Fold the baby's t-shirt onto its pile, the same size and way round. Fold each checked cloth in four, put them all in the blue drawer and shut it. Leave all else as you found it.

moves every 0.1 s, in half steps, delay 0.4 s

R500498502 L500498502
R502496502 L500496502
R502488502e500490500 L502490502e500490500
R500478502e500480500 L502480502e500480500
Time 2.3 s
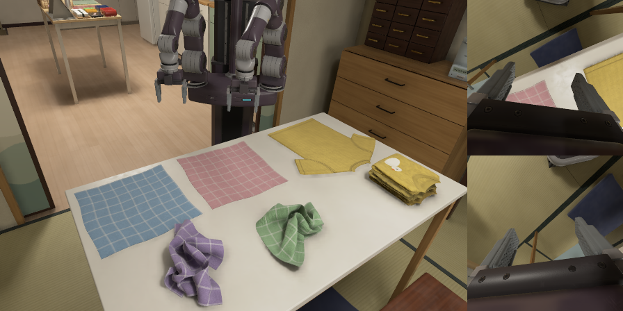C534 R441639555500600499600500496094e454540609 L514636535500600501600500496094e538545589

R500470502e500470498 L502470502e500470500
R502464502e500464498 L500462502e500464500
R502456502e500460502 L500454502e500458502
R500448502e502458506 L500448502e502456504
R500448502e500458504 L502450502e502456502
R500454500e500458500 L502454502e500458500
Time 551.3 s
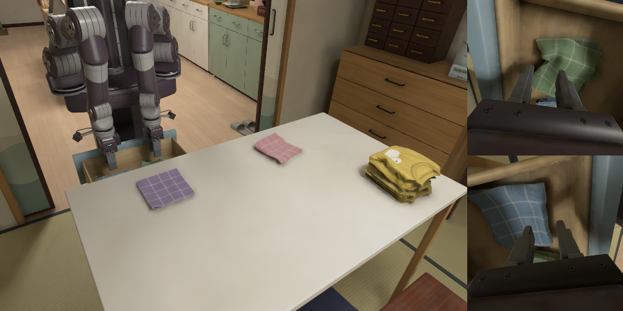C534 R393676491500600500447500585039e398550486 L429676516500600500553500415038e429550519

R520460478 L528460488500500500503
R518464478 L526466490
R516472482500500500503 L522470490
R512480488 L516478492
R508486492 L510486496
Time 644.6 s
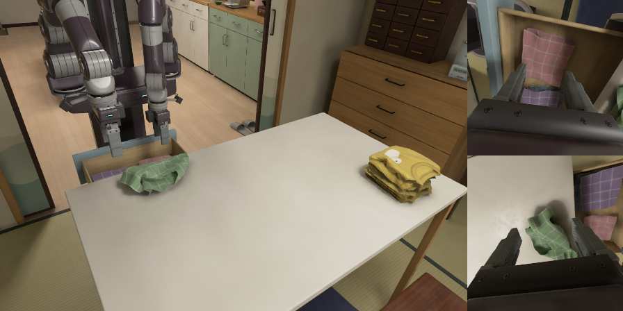C534 R420622438502600496447505585085e382532490 L438658513500600500553500415067e435534528

L558444469
L556446471500500498504
L552452473
L548456474
L540464478
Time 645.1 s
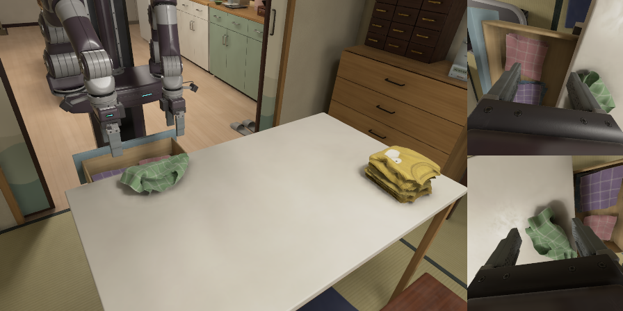C534 R420622438502600496447505585085e382532490 L453641503499600500553500415077e443526539

L532470482500500500503
L522478488
L514486492
L506494496500500498500
hold
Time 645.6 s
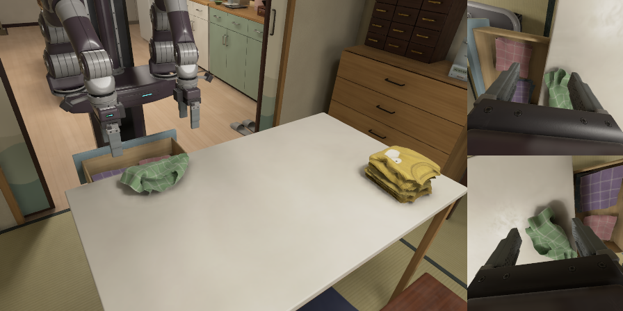C534 R420622438502600495447505585085e382532490 L466630496499600500553500415084e447524542

hold
hold
R502500504500500500497 L502500502
R508504508 L506502502500500500494
R514510514 L510506500
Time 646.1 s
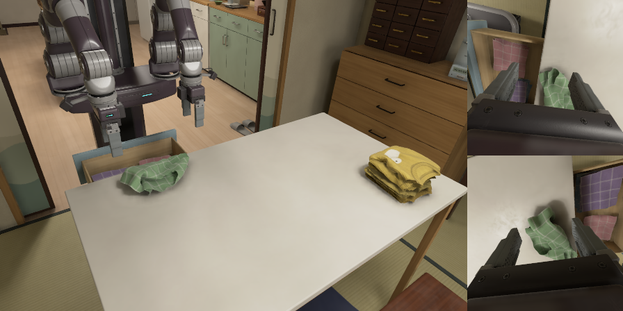C534 R420622438502600496447505585085e382532490 L469627494500600500553500415084e449525542

R520514520500500500492 L512512500500500500494
R526518524502500500500 L516514500
R532522528502500500493 L520516498500500500492
R536524530 L522518498
R540528534502500502493 L524520498500500500493
R542530536 L524518498
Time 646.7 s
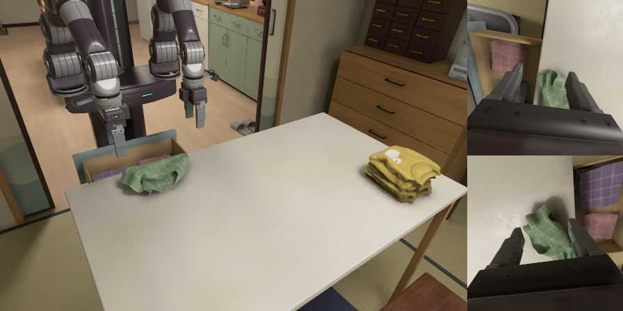C534 R423625441502600496448505585074e384533490 L471629494500600500553500415072e450526541

R544530536502500500492 L524518498498500498494
R544530538 L522518498
R544530538500500500493 L520516500500500500495
R542530536502500500500 L518514498
R540528534502500500495 L514512498
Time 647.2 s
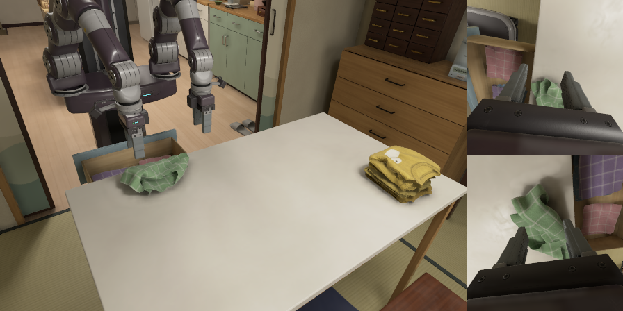C534 R434632449501600497448503585060e392537492 L477634493499600501553501415057e455530537

R536526532 L510508500
R532522528502500500496 L506504500
R528518524
R522516520
R514510514
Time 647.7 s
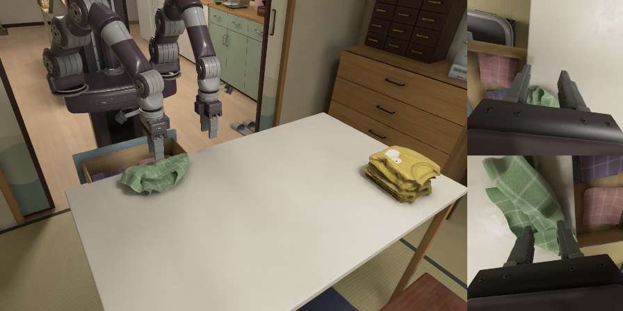C534 R446641458500600499448501585040e401544494 L483639492499600500553501415046e459533535

R508506510
R504502506
hold
R498498500
hold
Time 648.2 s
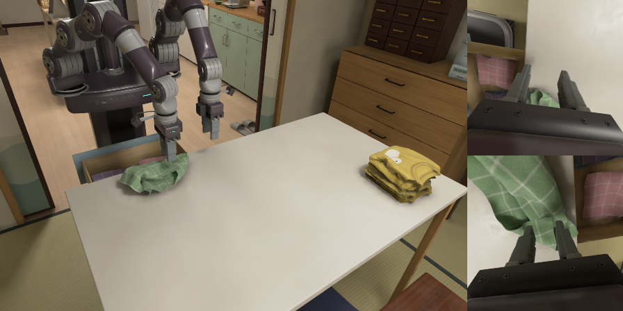C534 R453646464499600500448500585036e407548496 L484640492500600500553500415046e459534534

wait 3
L496498502
hold
hold
L498498500
hold
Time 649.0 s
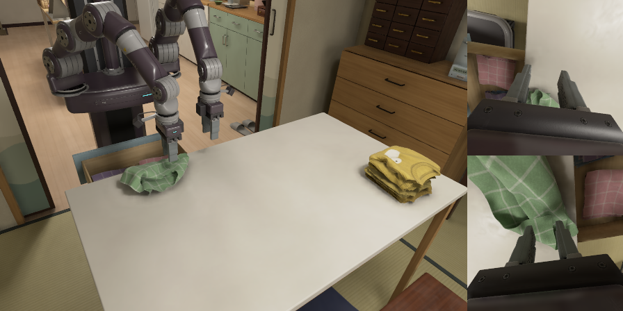C534 R454647465500600500448500585036e407549496 L484640492500600500553500415046e459534534

hold
R498502502
R500510504498500498500
R502516504494500498500
R502518504494500496500
R502520504494500496500
R502520504496500496500
R502520504496500498500
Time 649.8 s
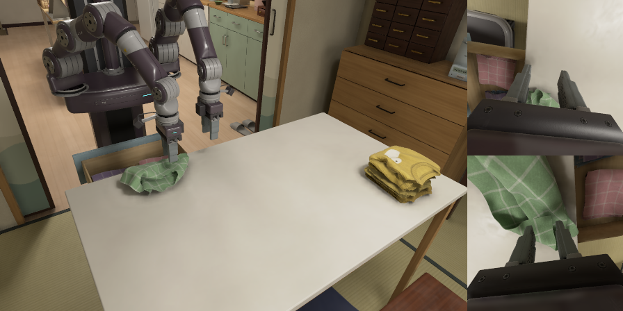C534 R454648465500600499448501585036e407549496 L483640492500600500553500415046e459534534

R500516504
R500514502498500498497
R498512500500500498496
R498510500500500500490
R498508502
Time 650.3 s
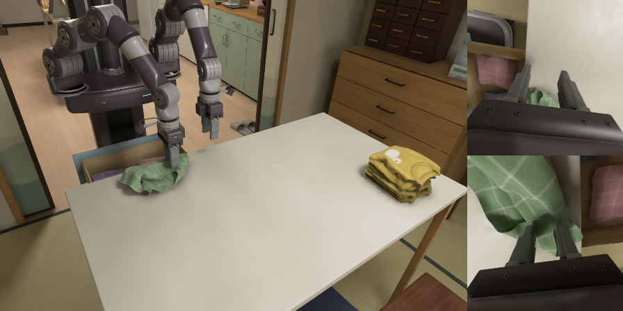C534 R455654466503600495448506585036e409551497 L484640492500600500553500415046e459534534

R498506502500500500510
hold
hold
hold
hold
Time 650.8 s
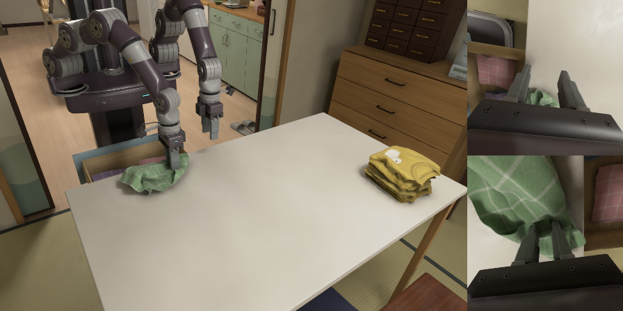C534 R455658466503600494448507585024e410553496 L484640492500600500553500415046e459534534

hold
R500498500500500500494
R500498498500500500490
R500498498
R500498498500500500494
R500498498
R500498498500500498495
R500498498
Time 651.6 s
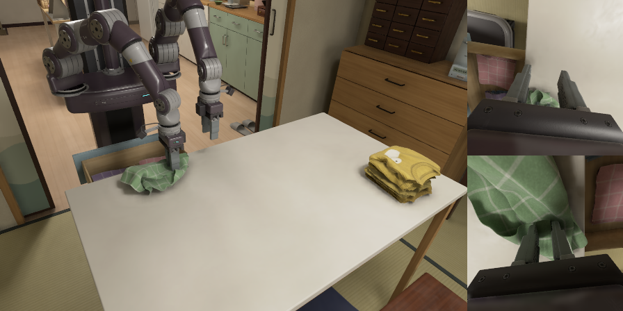C534 R456658466503600494448506585024e410554496 L484640492500600500553500415046e459534534

R500498498500500500496
R502498496
R502498496500500500497
hold
R498498498500500500504
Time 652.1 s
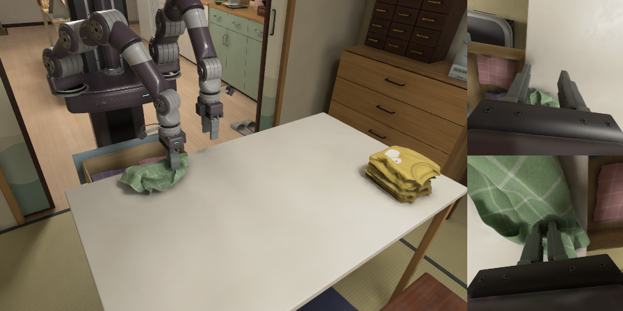C534 R456658465503600494448507585013e410554496 L484640492500600500553500415046e459534534

R500498498498500500495
hold
R498498502
hold
hold
